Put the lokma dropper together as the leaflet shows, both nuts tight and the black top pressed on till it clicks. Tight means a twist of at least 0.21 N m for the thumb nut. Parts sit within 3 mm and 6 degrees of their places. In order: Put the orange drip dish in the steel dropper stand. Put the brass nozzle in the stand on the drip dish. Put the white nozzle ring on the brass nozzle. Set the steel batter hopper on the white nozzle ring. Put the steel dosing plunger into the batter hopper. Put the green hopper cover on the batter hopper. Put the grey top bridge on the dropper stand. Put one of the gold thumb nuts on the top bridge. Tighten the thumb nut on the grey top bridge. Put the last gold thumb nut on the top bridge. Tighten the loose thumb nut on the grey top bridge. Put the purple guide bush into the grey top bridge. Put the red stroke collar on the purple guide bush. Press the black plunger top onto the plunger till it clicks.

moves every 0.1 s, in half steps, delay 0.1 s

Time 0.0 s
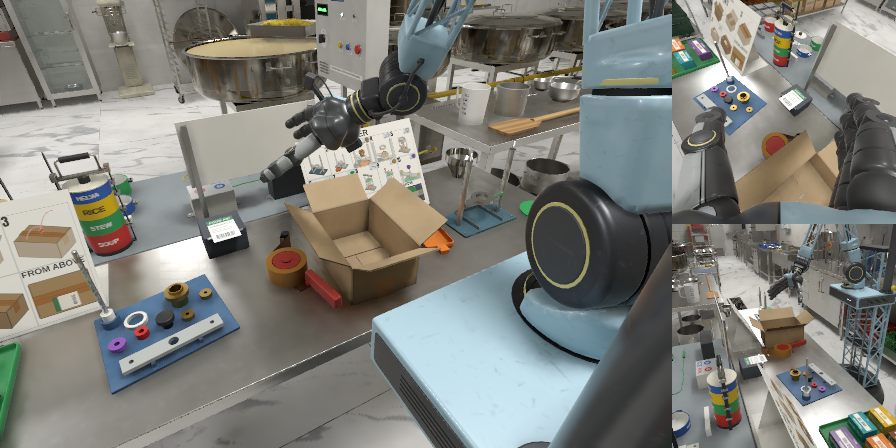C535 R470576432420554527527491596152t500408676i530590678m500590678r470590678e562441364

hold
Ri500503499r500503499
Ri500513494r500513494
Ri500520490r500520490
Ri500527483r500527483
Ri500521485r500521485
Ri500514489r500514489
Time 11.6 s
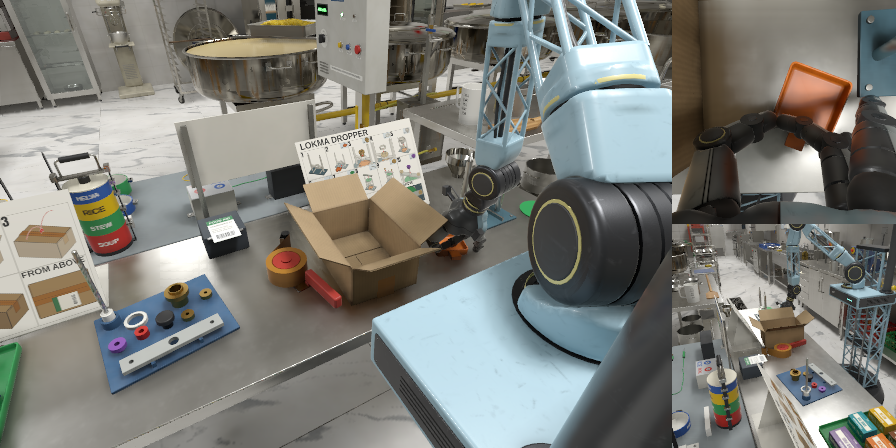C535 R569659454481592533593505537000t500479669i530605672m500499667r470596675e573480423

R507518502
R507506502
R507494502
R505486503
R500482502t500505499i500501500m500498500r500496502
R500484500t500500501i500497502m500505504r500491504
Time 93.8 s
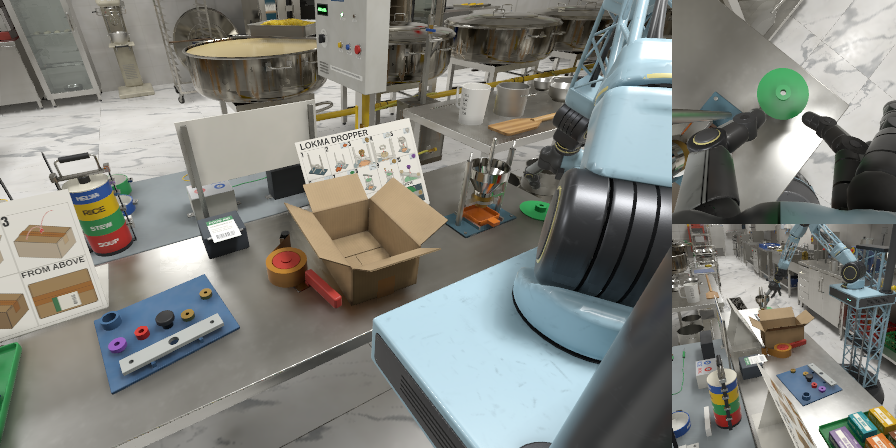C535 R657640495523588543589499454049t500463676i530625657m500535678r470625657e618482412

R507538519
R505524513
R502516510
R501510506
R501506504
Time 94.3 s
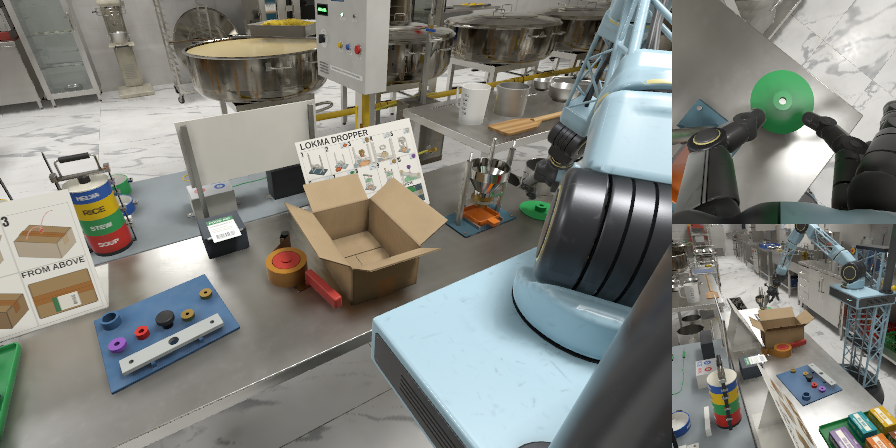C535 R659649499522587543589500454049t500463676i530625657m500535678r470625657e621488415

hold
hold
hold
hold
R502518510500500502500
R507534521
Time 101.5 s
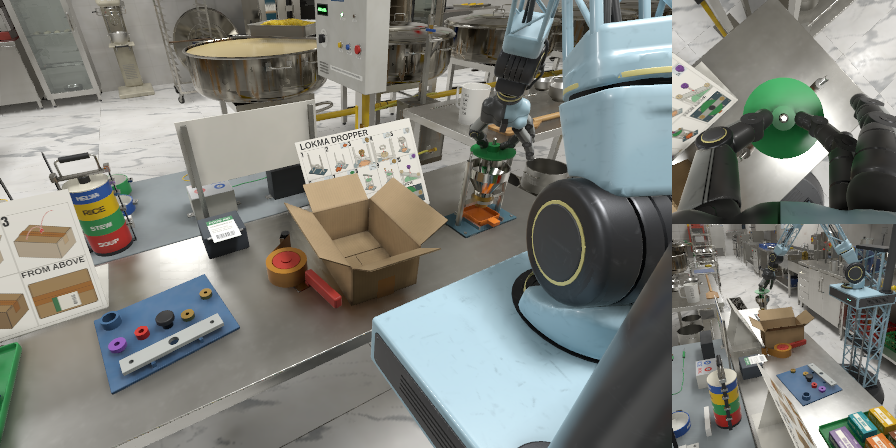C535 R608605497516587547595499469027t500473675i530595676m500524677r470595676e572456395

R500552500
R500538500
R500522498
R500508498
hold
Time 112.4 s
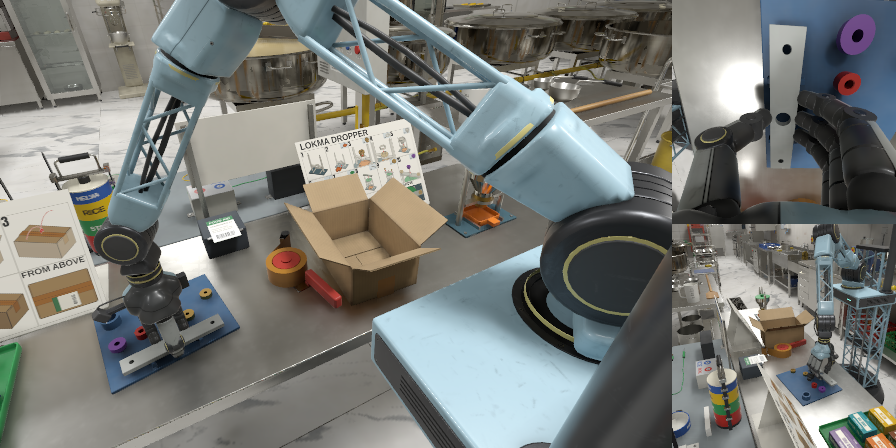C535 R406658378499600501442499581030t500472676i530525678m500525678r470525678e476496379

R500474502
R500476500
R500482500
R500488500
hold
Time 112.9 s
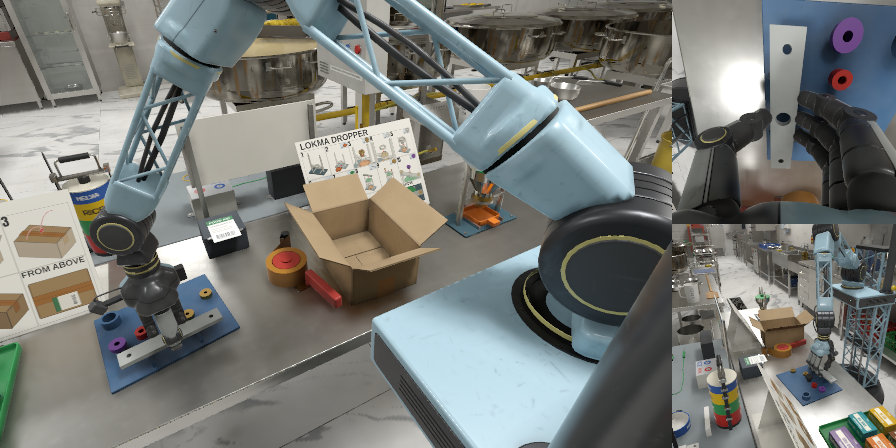C535 R406653378500600501442500581030t500472676i530525678m500525678r470525678e479493380

hold
hold
R510482506
R522462513
R544446528
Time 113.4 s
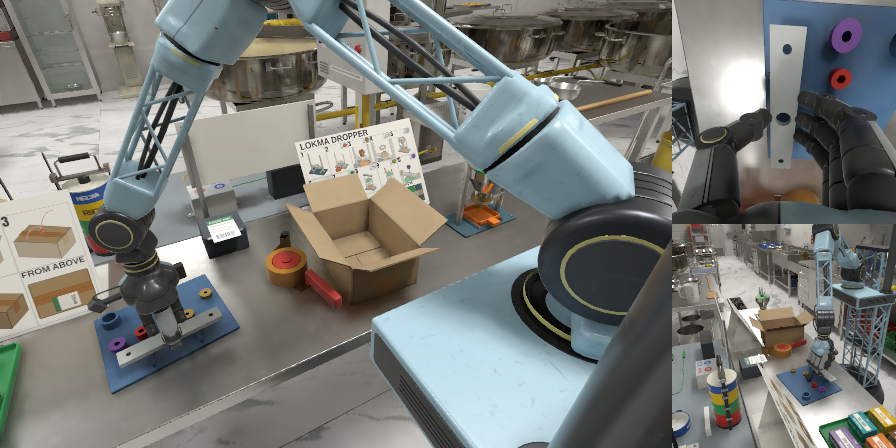C535 R407650379500600500442500581030t500472676i530525678m500525678r470525678e481490380

R566440541e564444525
R581432554500502500500e579436528
R589426561e588432524
R591424560500502498500e593432518
R591424562500502498500e596436513
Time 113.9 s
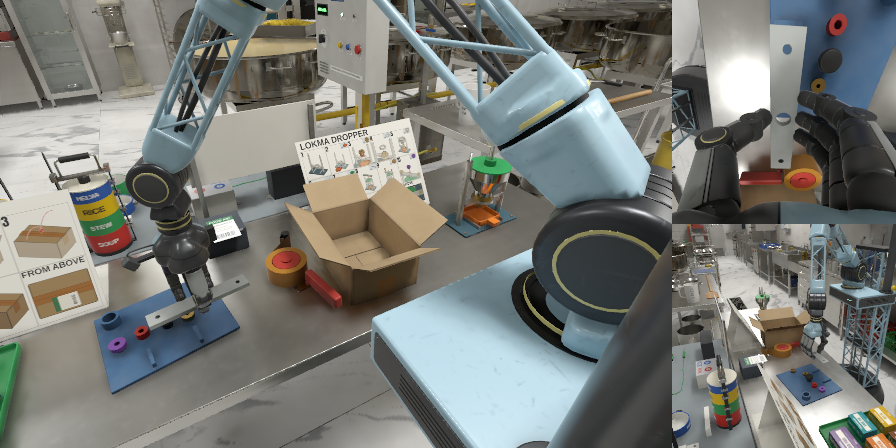C535 R426633391499600501443499582030t500472676i530525678m500525678r470525678e503473385

R594426563500502498500e597440509
R594430565500502498500e597446507
R593436568500502498500
R594444572
R595448576500502498500
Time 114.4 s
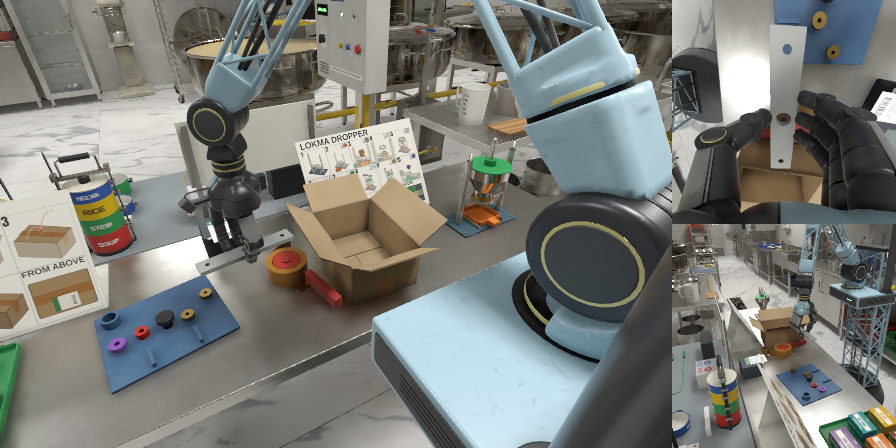C535 R451615408500600501444499583030t500472676i530525678m500525678r470525678e528458385

R598454579500504500500
R599460583
R597466585500502498500
R596472588500502498500e566490510
R596480588
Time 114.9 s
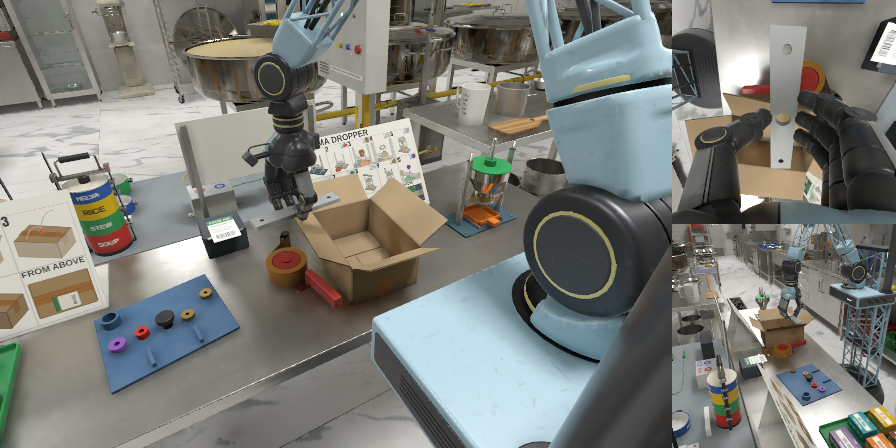C535 R478604429499600501446499584030t500472676i530525678m500525678r470525678e548452385

R596486590500504500500
R594488590
R596488590
R600488589502502500500
R603490584502504500500e552508518
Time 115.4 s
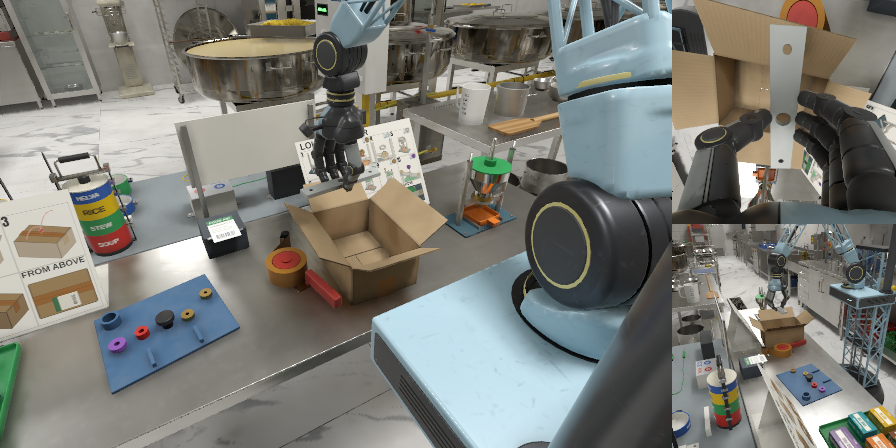C535 R504600453499600501447499585030t500472676i530525678m500525678r470525678e562452390

R603490582
R606488579
R607488575502502500500
R612488569502504500500
R613488567
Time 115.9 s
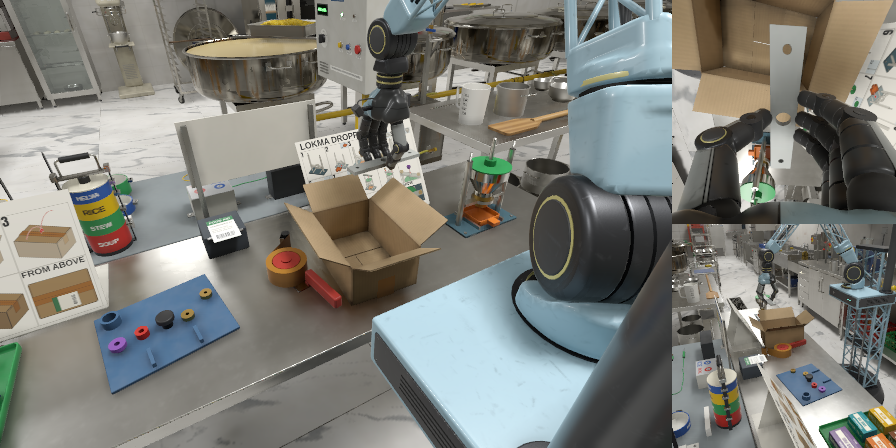C535 R532598474499600502449498586030t500472676i530525678m500525678r470525678e576455394

R615488564e555514515
R616488560502502500500
R619488557502504500500
R620488553
R620488551
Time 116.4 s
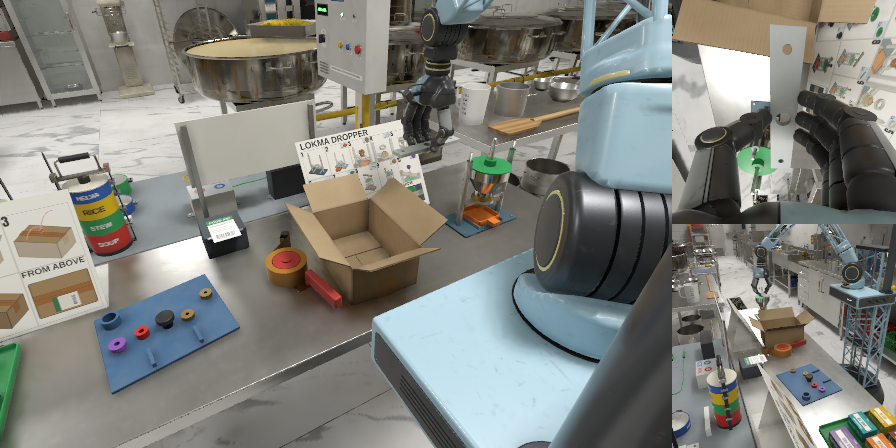C535 R564595490498600502452497588030t500472676i530525678m500525678r470525678e590459397

R619490549500502500500
R614490546500504500500e551522514
R603490543e548522511
R586490532502502500500e537520509
R568492525e529516507
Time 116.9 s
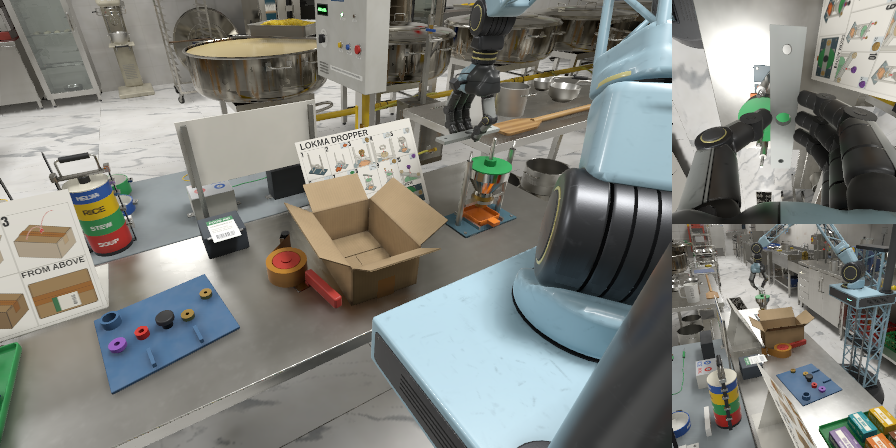C535 R594592502498600502453497588030t500472676i530525678m500525678r470525678e603465401

R546494518
R532496513
R518498508
R512498505
R505498503
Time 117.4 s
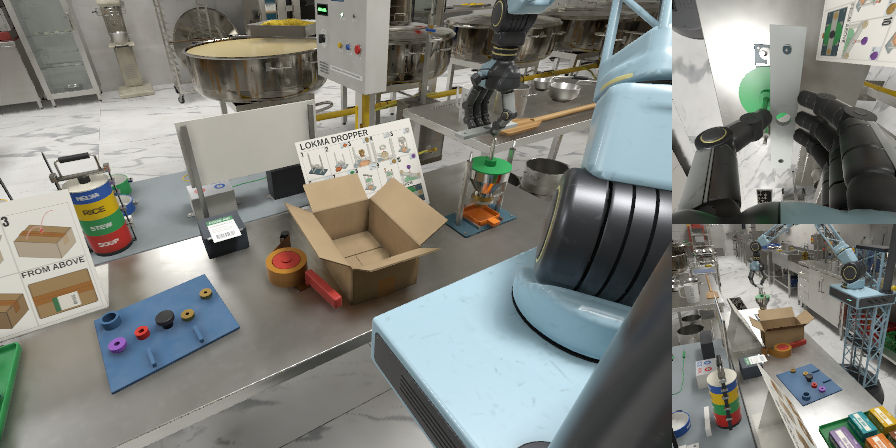C535 R604591505498600503454497589030t500472676i530525678m500525678r470525678e606467402

hold
hold
hold
hold
R508498484500502500500
R517500469502502500500
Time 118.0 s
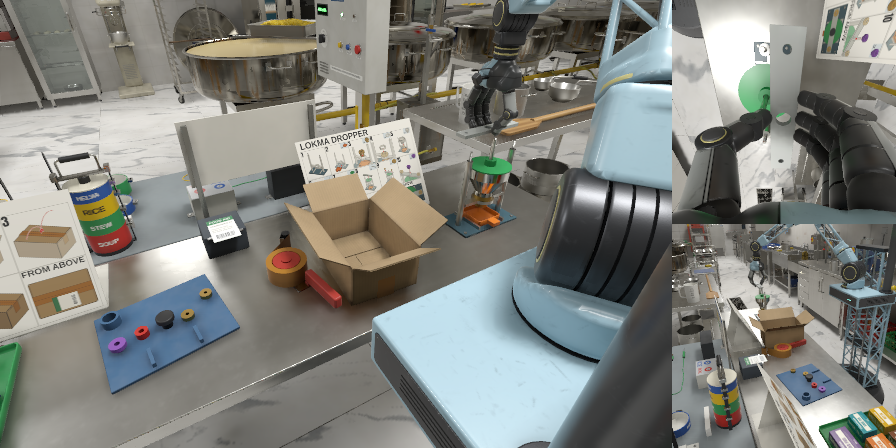C535 R605591505498600503454497589030t500472676i530525678m500525678r470525678e606466401

R520502464
R517508469500502502500
R508518484
R504524493
R500522498
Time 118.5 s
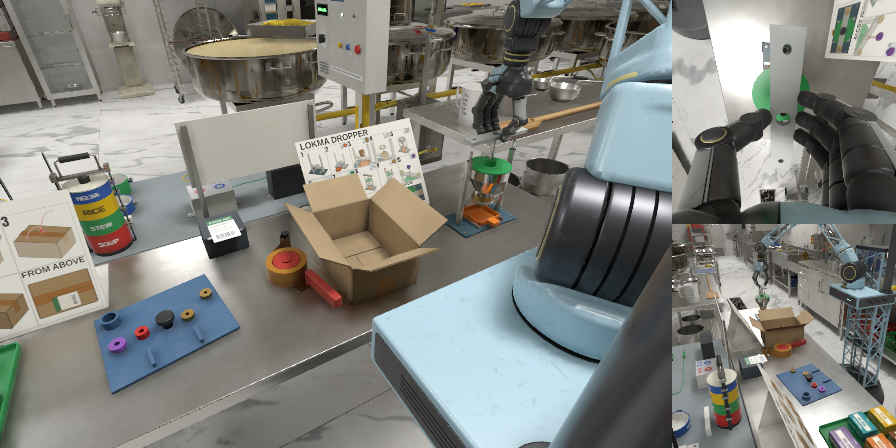C535 R609594499497600504455496589030t500472676i530525678m500525678r470525678e608464397

R500518500
R500510500
R500506500
R500502498
hold
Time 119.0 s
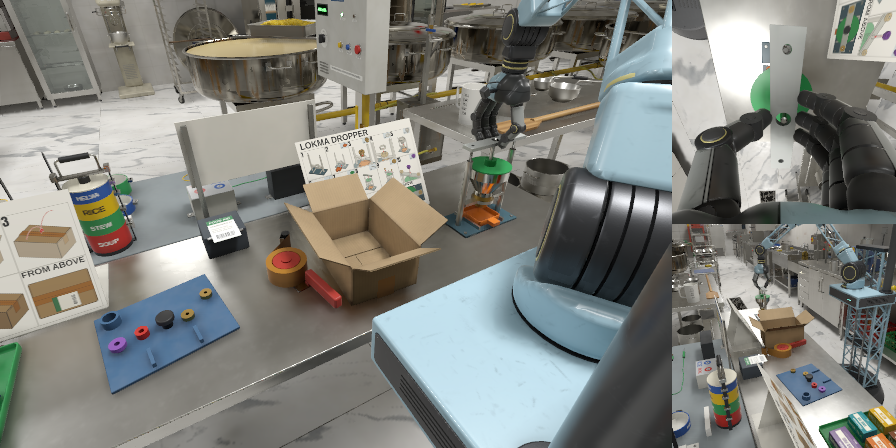C535 R609598498497600503455496589030t500472676i530525678m500525678r470525678e608466399

hold
hold
R500504500
R500510500500498498500
R500514500
R500512500t500521493m500488496r500489497
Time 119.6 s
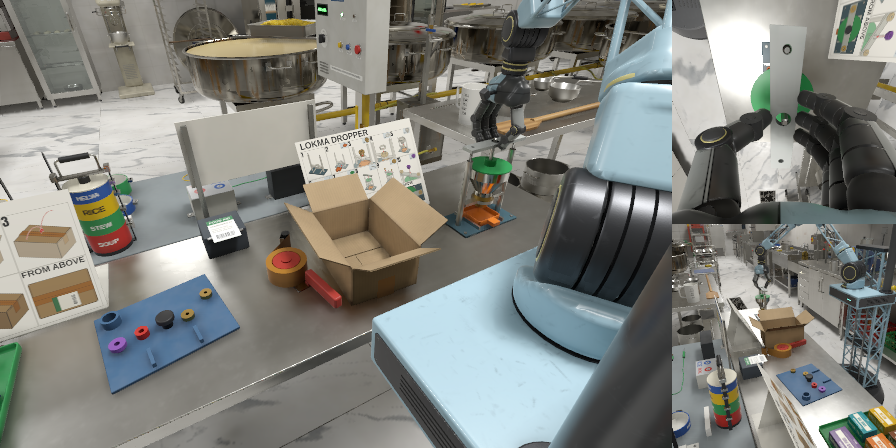C535 R609600498498600503454496589030t500472676i530525678m500525678r470525678e608466400

hold
hold
hold
R500514500
R500528500
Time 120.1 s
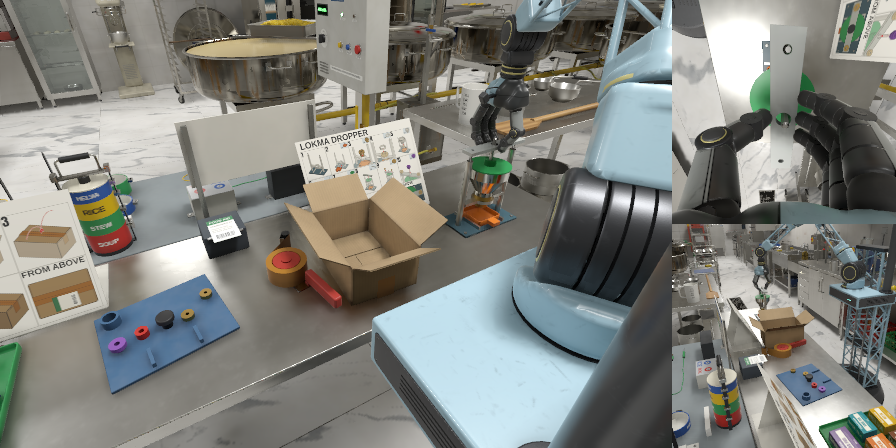C535 R609601498498600503454496589030t500472676i530525678m500525678r470525678e608467401

R500528500
R500516500
R500506498
hold
hold
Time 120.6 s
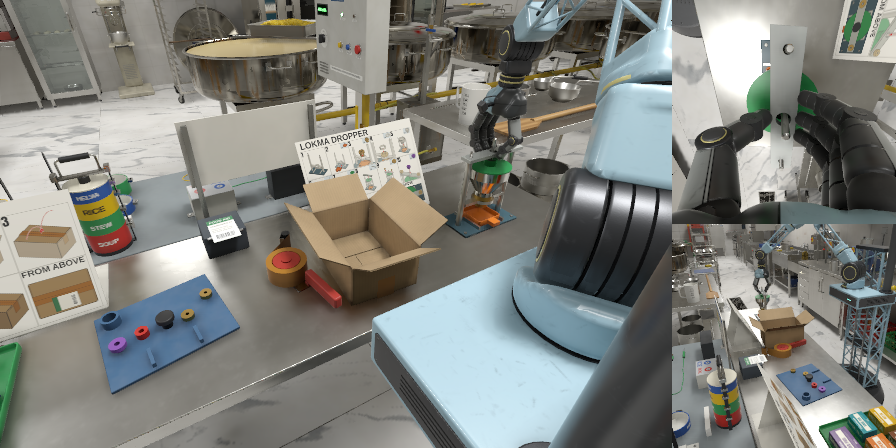C535 R609607498498600503454496589030t500472676i530525678m500525678r470525678e609469403

hold
Rt500516495i500492497m500491497r500492497
Rt500505498i500497499m500497499r500497499
Rt500499500i500501500m500501500r500501500
hold
Ri500501500r500501500
Rt500499500m500501500r500501500
Rt500497500i500503500m500503500r500503500
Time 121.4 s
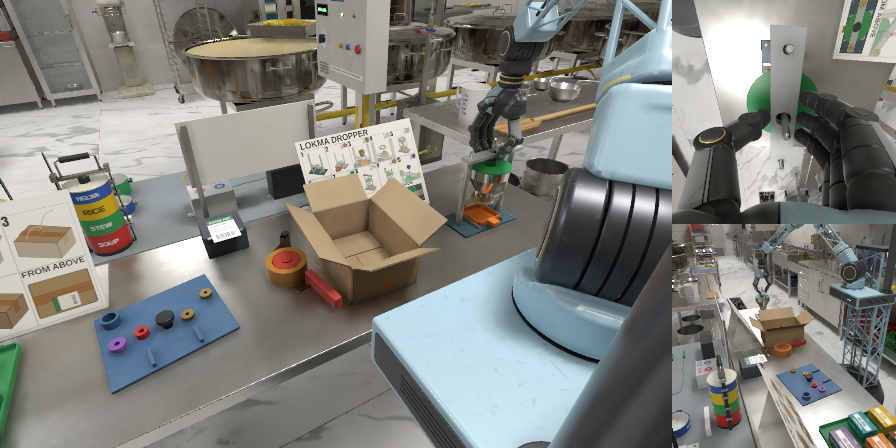C535 R609606498498600503454496589034t500470676i530527678m500527678r470527678e609469403

Rt500494500i500506500m500507500r500506500
Rm500506500
Rt500497500
Rm500501500
hold
R500498500
R498480499
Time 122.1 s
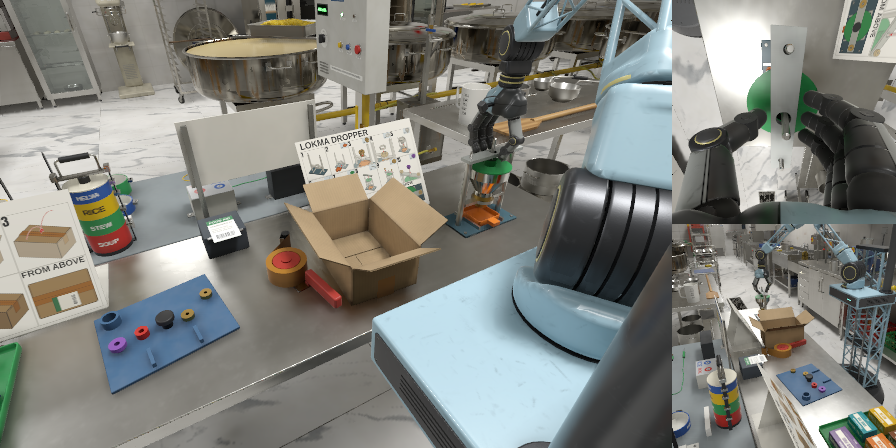C535 R609606498498600503454496589046t500464676i530533678m500534678r470533678e609469403

R495460497t500501500i500499500m500499500
R486448493
R472448488499500502500e493476473
R445460478494500510500
R422476466491500515500
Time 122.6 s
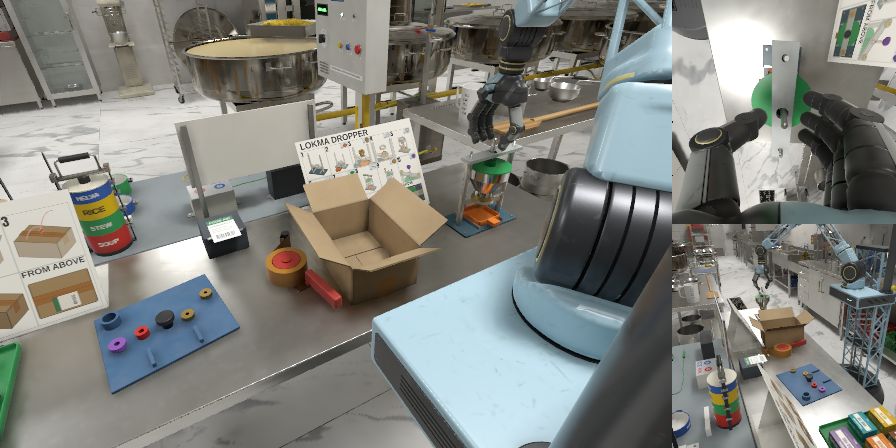C535 R605597497498600503454496589045t500465676i530533678m500533678r470533678e607464398

R401492456488500517500
R387502452486500520500
R382508449486500520500
R380508449486500520500
R380506447486498520500e497502505
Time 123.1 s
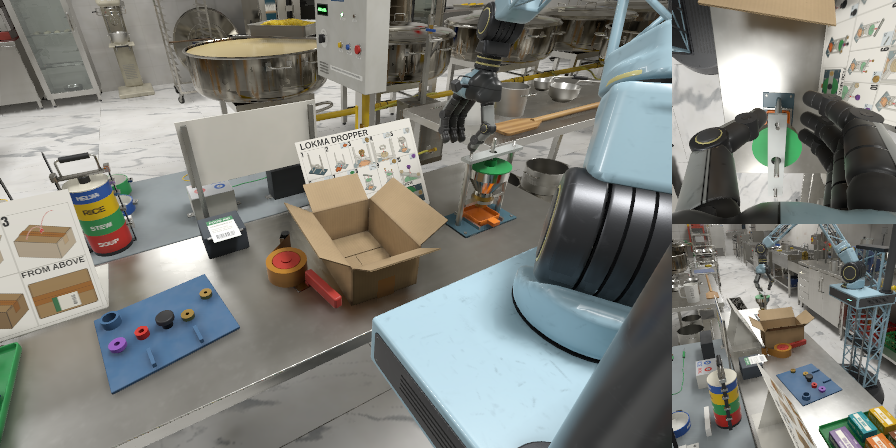C535 R576594484481598493455498589045t500465676i530533678m500533678r470533678e602461395

R382506447486498520500e499506506
R382508449486500520500e497508511
R380508449488500519500
R378508448491500515500
R380508447494500510500
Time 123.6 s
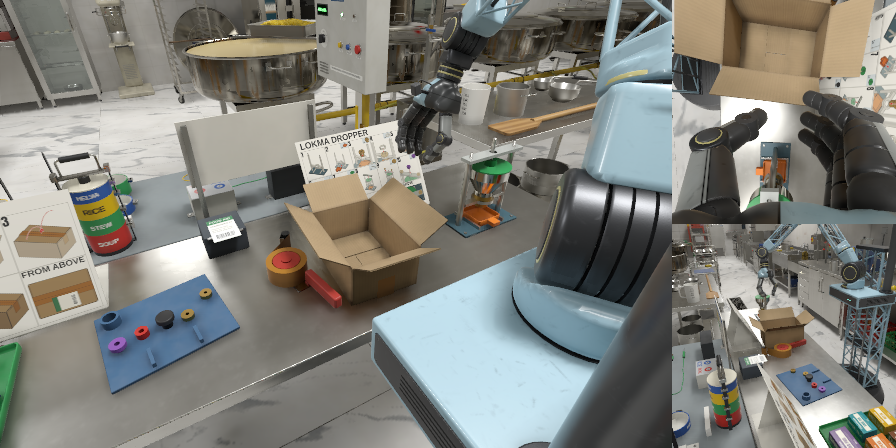C535 R543596471466592482454500589045t500465676i530533678m500533678r470533678e599461398

R377506446
R380506447500502502500
R379506445500510502500
R379506445500520502500e449484492
R381504445500534502500e444480483
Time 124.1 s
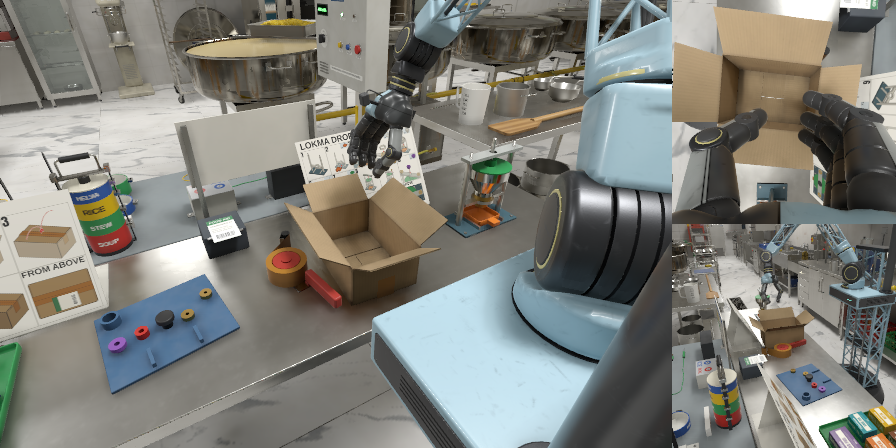C535 R511598457463591483458500591044t500465676i530533678m500533678r470533678e585458398

R383504444500544502500
R391508449500546502500
R398512453502544501500e439486480
R414516461502538500500e448494490
R430518468501530498500r500499500e450500496
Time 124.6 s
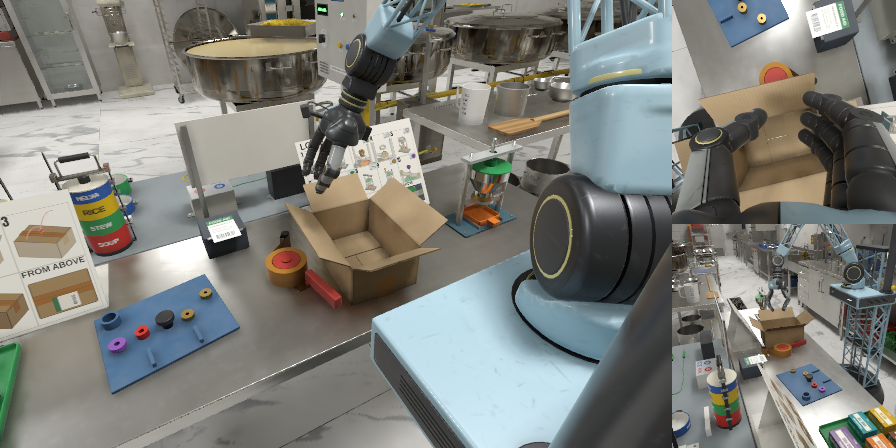C535 R483600445459591496492500600044t500465676i530532678m500533678r470533678e571454393

R440520474501524496500e445500495
R444520475501522496500e438500492
R447522476501522496500e433500488
R451524477501520494500e429504487
R454526480498518492500e429506487
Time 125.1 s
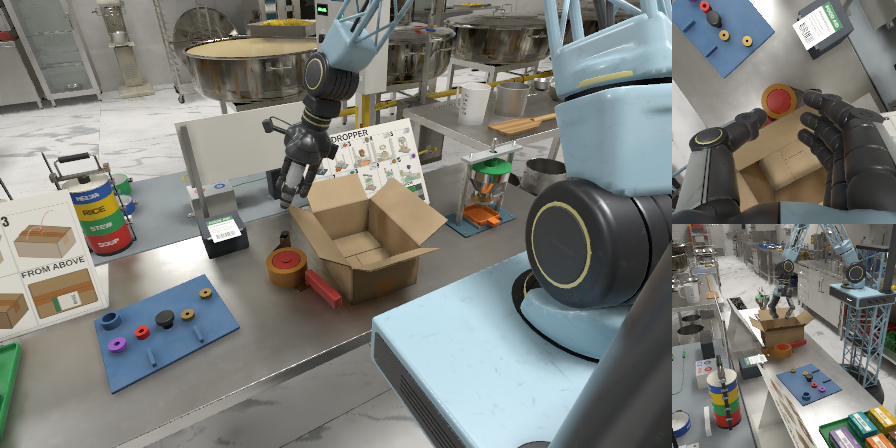C535 R467606438463593506516500599044t500465676i530532678m500533678r470533678e555454392

R456526482498518490500e427508487
R456528480500518490500e426510485
R452530479500520490500e424514486
R449536476498520490500e421520487
R447538476498522490500e420526491
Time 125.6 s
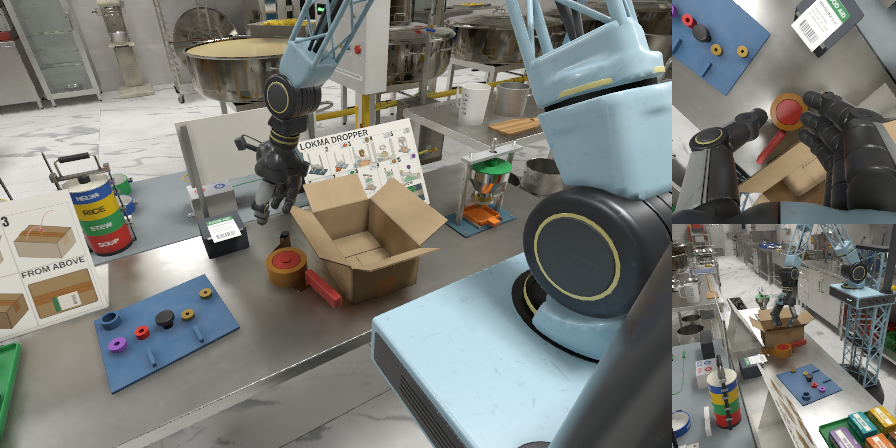C535 R455613433472596509532500595044t500465676i530532678m500533678r470532678e536457389

R442540475497524488500e420530493
R431550470495528487500e412544501
R417560465492532485500e406560511
R407568463490538484500e395574509
R404572460490540484500e389582501
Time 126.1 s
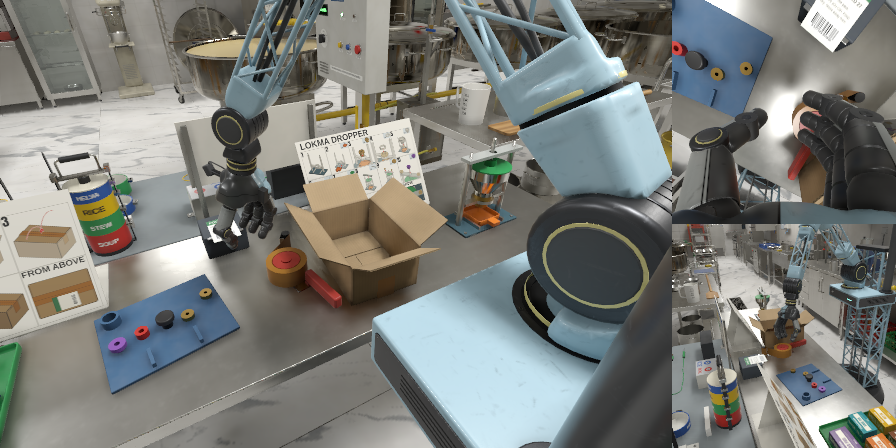C535 R435628425487599508557500582044t500465676i530532678m500533678r470532678e508472391

R408568459490538486500e392582489
R417560465489534488500e408576486
R442548475492524492500e434560491
R466540486495514497500
R484530494498508500500
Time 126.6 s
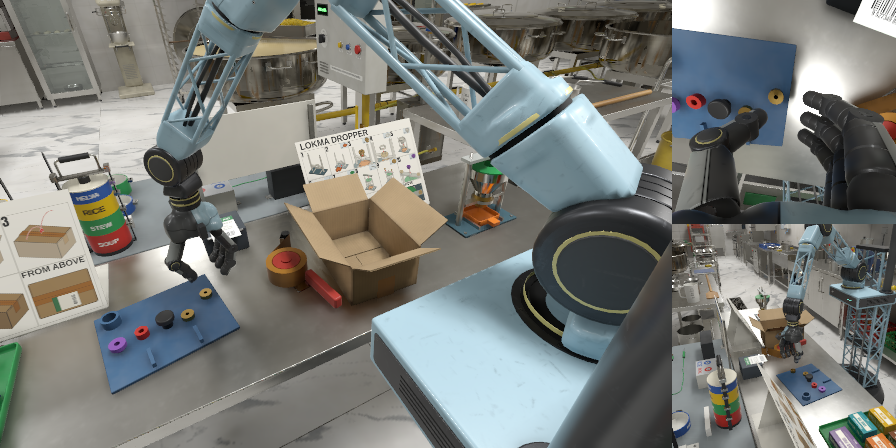C535 R414644416501600501579499562044t500465676i530532678m500533678r470532678e487491390

R493524498
R498516499
R500510500
R502506500
hold
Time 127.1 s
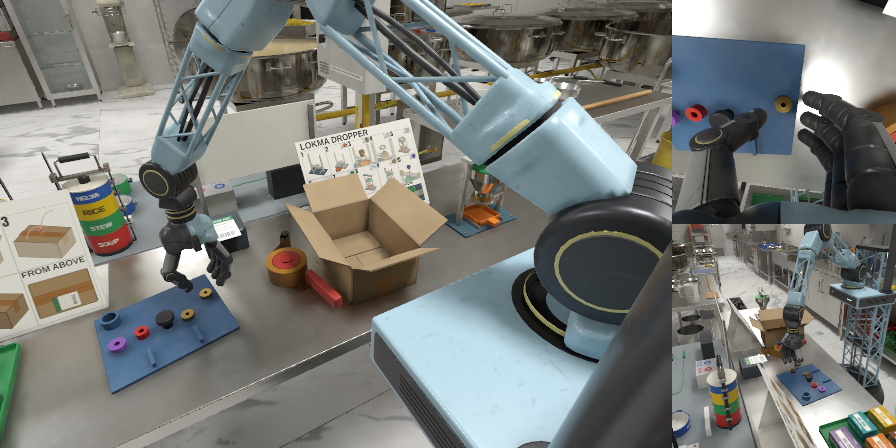C535 R413649416500600500580500560044t500465676i530532678m500533678r470532678e485494390

hold
hold
R500516502
R499532502
R498540500
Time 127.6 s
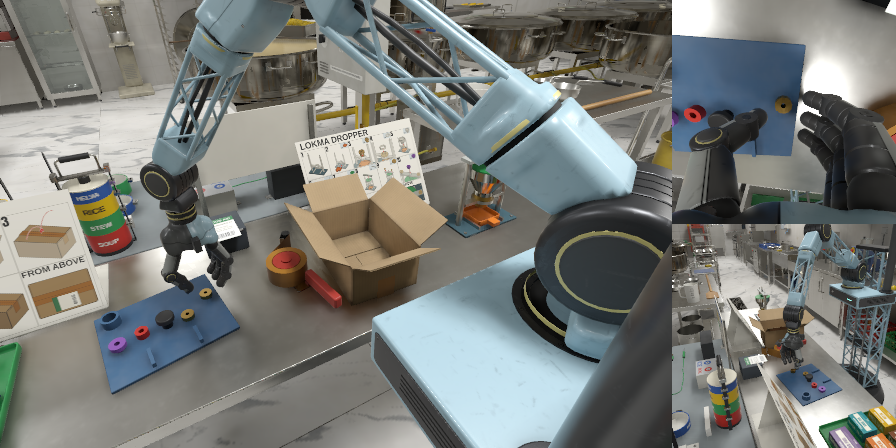C535 R413652416500600500580500560044t500465676i530532678m500533678r470532678e483496390

R498534500
R500530500
R500526502
R500516500
hold
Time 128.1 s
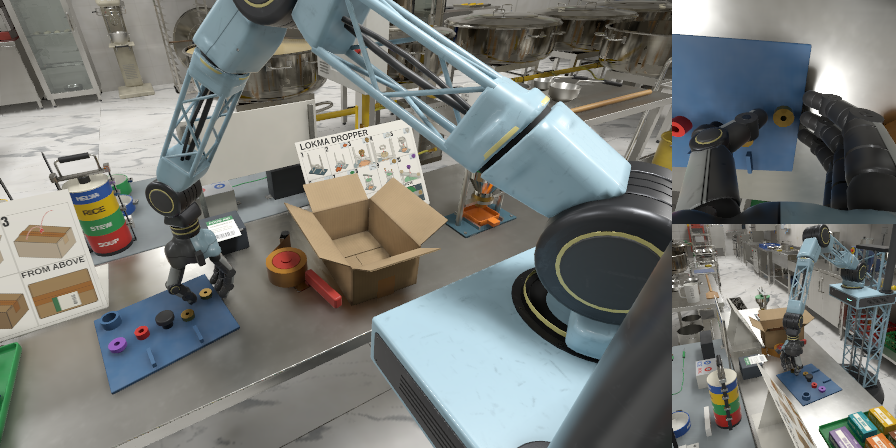C535 R412660416500600500580500560044t500465676i530532678m500533678r470532678e481501391

Rt500499500
Rt500501500i500498500m500499500r500498500
Rt500505500i500495500m500495500r500494500
Rt500508500i500491500m500492500r500491500
Rt500511500i500490500m500489500r500490500
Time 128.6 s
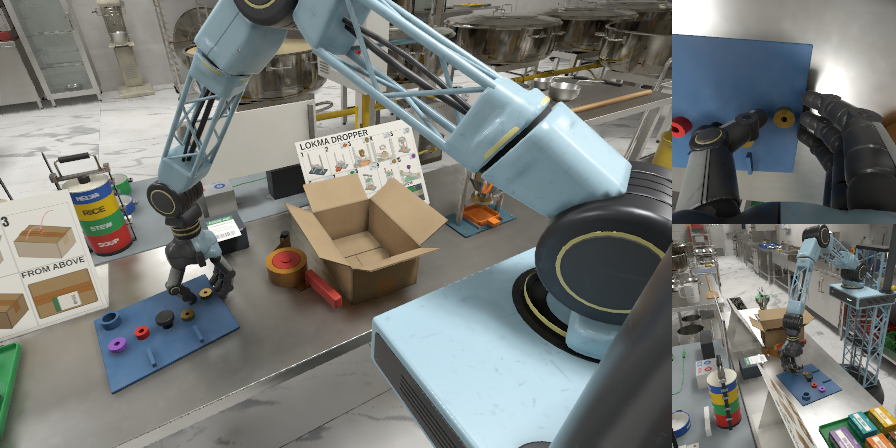C535 R412660416499600500580501560040t500467676i530530678m500530678r470529678e481501392

Rt500512500i500500499m500501500r500500499
R500506500500498498500t500501499i500498499m500499499r500498499
Rt500503498i500496498m500497498r500496498
Rt500505497i500493498m500494498r500493498
R502504500t500508497i500493498r500493498
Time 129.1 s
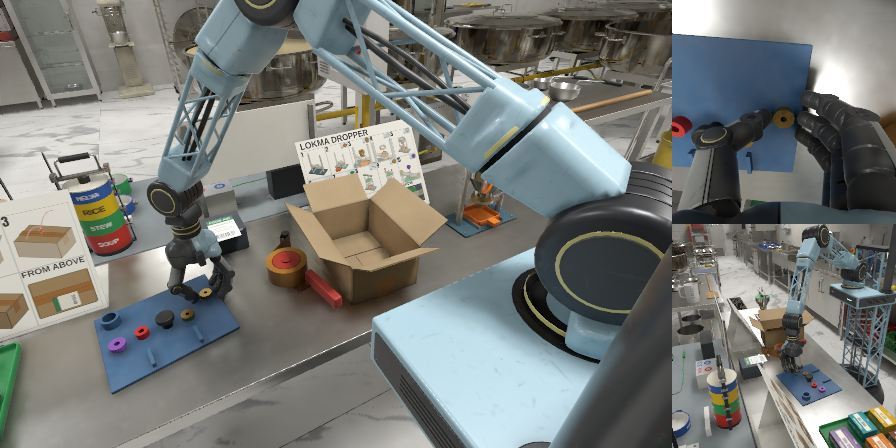C535 R412660416500600499580501560034t500471675i530528678m500528678r470527678e481501392

R500492498t500507498m500495499
R497478497
R497472497t500504499i500495499m500495499r500496499
R502476500i500497500r500497500
R500484502
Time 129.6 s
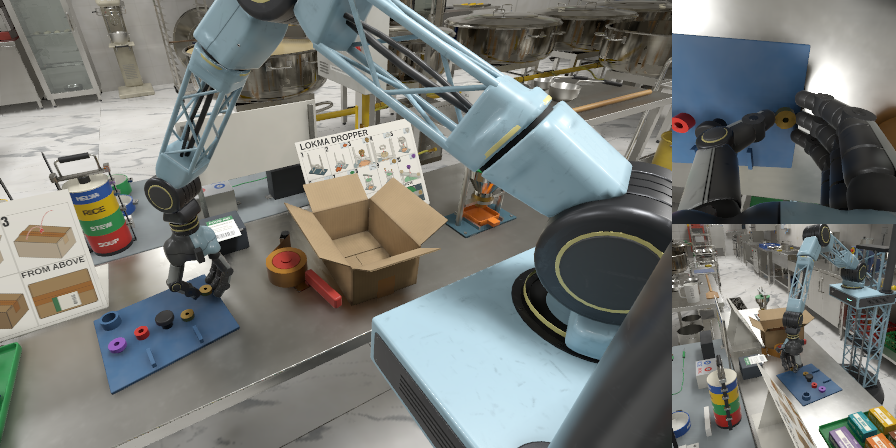C535 R412656416500600500580500560026t500477674i530521676m500526677r470521676e482498391

R500490500t500504499m500494499
Ri500499500r500499500
R500498500i500499500r500499500
Rm500493499
Rt500504499i500499500r500499500
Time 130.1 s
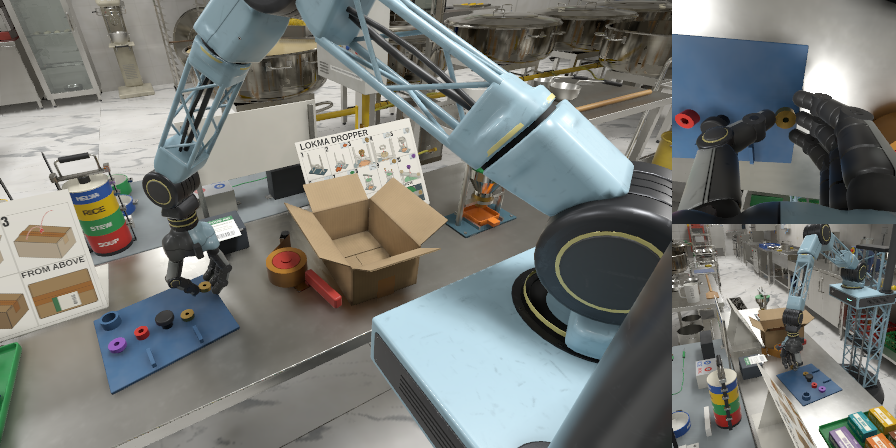C535 R412654416500600500580500560025t500477674i530520677m500525678r470519677e483497391

Rt500505499i500499500
Rm500493498r500499500
R502496500i500499500
R509482504500496500500t500505499i500499500m500492498r500499500e516486506
R521464509500490500500r500499500e529472509
R546446520500478500500i500499500e549454515
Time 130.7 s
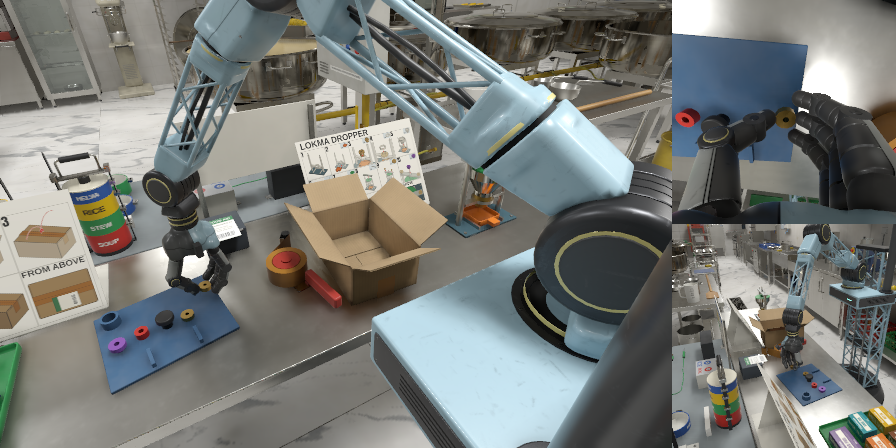C535 R413653416500600500579500561025t500477674i530518676m500525678r470517676e484496391

R566434527500466500500t500506499m500491498r500499500e569440520
R580424534500456498500i500499500e584434525
R588418538501452498500r500499500e594432522
R590416540501450498500t500506498i500499500m500490497r500499500
R592414539500450498500i500499500
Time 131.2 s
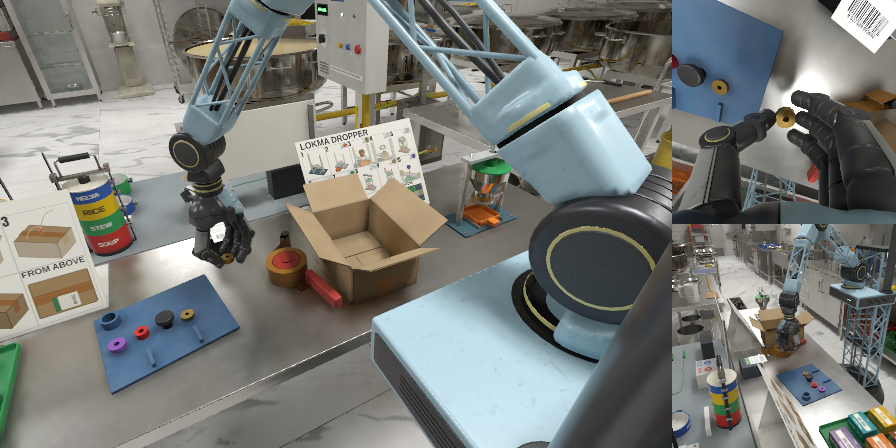C535 R433633424500600502552498586025t500478675i530517676m500525679r470516676e508477396

R592414539500452498500r500499500
R592416541500452498500
R592422539500452498500
R594428541500452498500e600456498
R594436541500452498500e598462497
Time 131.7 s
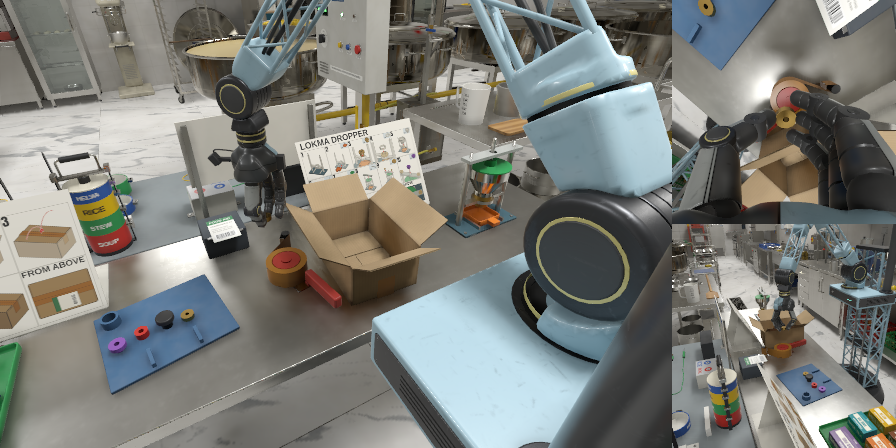C535 R457611434500600503509497600024t500478675i530516676m500525679r470515676e536461395

R594444541500454498500e591468492
R590454540500454498500e584474490
R588462538502452500500e578480491
R588468538502452500500
R590472540500452500500
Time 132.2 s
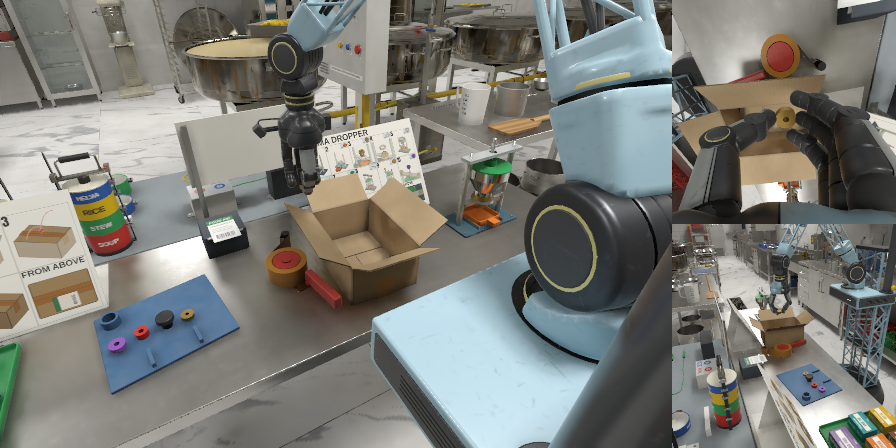C535 R482598444499600504465496593024t500478675i530516676m500525679r470515676e558454392

R590478538500450498500
R590484540500450498500
R590486540500452500500e572500501
R590488540500452500500e577502502
R594490541500452500500
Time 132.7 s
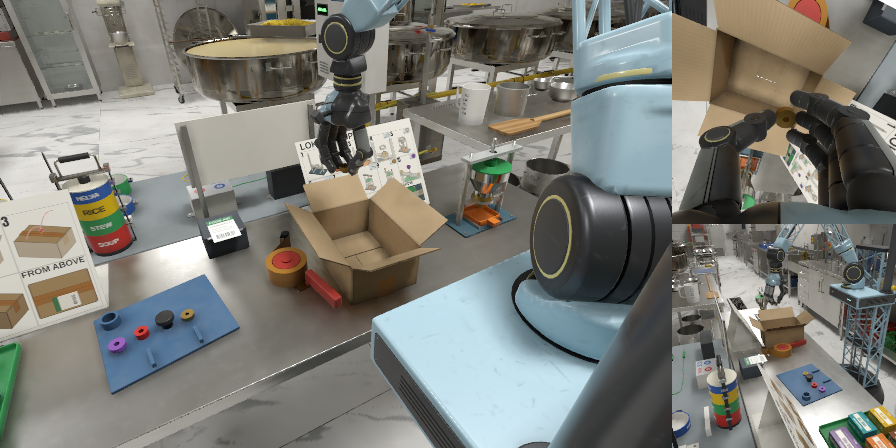C535 R504593453497600504430495571024t500478675i530516676m500525679r470515676e574453390

R594490541500450500500
R594490541500450502500
R597490542500450502500e581516501
R599490544500448500500e583522502
R604490545500444500500e587526503
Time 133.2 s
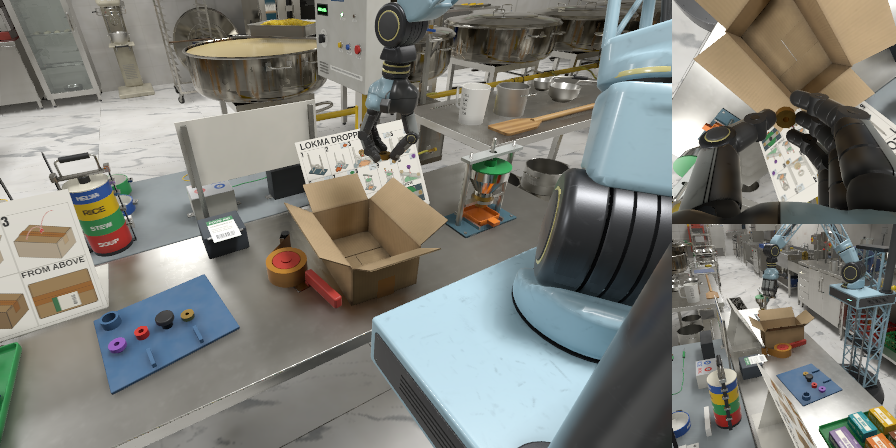C535 R529590464494600502406494532024t500478675i530516676m500525679r470515676e594455390

R610490547500442500500e592532504
R615488550500440502500e594538504
R618488551500440502500e594544504
R618488551500438500500e590550507
R618488551500438500500e584554508
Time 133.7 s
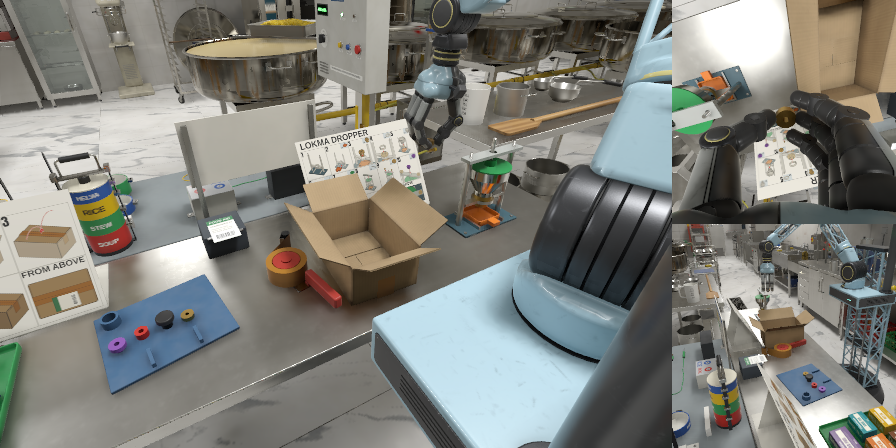C535 R559587476492600499403492479024t500478675i530516676m500525679r470515676e619464390

R608490547500442500500e572552509
R597490542500448500500e558548510
R572498534500460498500e542540510
R547508523500472498500e525532510
R524516513500484498500e513520509
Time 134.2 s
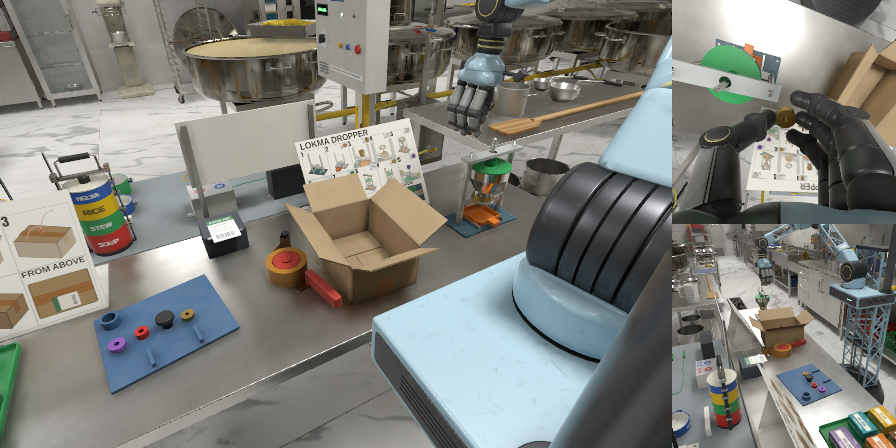C535 R587585488493600495425491435024t500478675i530516676m500525679r470515676e638478392

R509518504e506510507
R502514501e501504504
R500510500e500502502
R498506500
hold
